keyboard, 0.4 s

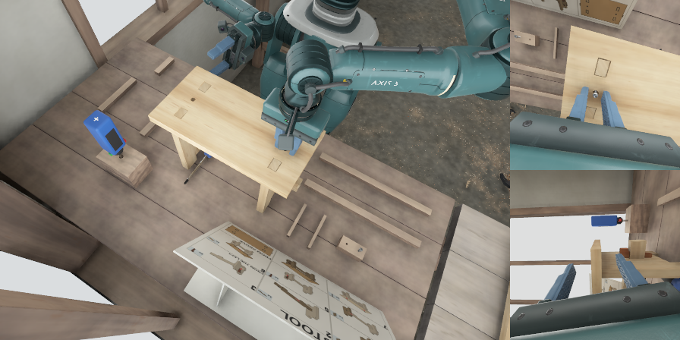R -76 549 570, -63 -4 -78, -17 98 9, 70. L 96 524 327, 0 100 -1, -86 1 51, 24. Base. Camera 750, 5 89 45, 100 -6 0

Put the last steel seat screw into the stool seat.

R> a46 r3 w15 i5 q8 j11 L> d19 r35 s14
